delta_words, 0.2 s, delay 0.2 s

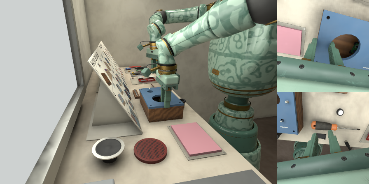R 87 216 831, 1 100 0, -50 0 86, 25. L 98 271 565, -1 100 1, -18 -1 98, 29. Base. Camera 1145, -1 37 93, 100 3 0

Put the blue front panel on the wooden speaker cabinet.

R right 0 L right 2 up 1 tipaway 0 close 10 B500500500
